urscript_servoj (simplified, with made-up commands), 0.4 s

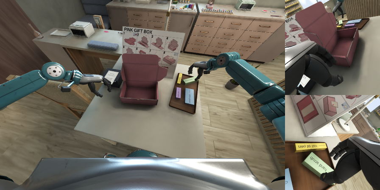R joints 61 46 -51 69 66 -53 -6, 634 -353 848, 0 -1 -100, 95 32 0, 52, tips 15 13 124, 21 80 125, 4 80 126. L joints 58 63 -60 106 100 -51 -16, 458 209 894, -18 -26 -95, -65 75 -8, 36, tips 15 -21 124, 21 -72 126, 4 -73 125. Torso joints 279. Base. Head 0 56. Camera 150 0 1322, 56 0 -83, 0 -100 0
right: servoj([1.0692, 0.8038, -0.8861, 1.2011, 1.1582, -0.9302, -0.1045])
right: rq_move(117)
right: set_thumb([0.015, 0.013, 0.124])
right: set_index([0.021, 0.080, 0.125])
right: set_middle([0.004, 0.080, 0.126])
left: servoj([1.0046, 1.1078, -1.0423, 1.8552, 1.7401, -0.8843, -0.2815])
left: rq_move(158)
left: set_thumb([0.015, -0.021, 0.124])
left: set_index([0.021, -0.072, 0.126])
left: set_middle([0.004, -0.073, 0.125])
set_torso([0.279])
set_base([0.000, 0.000, 0.0000])
set_head([0.0011, 0.9758])

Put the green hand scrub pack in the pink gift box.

right: servoj([1.0603, 0.7919, -0.9297, 1.1569, 1.1786, -0.8679, -0.1245])
right: rq_move(132)
right: set_thumb([0.015, 0.017, 0.124])
right: set_index([0.021, 0.078, 0.125])
right: set_middle([0.004, 0.078, 0.126])
left: rq_move(157)
set_head([-0.0005, 0.9757])
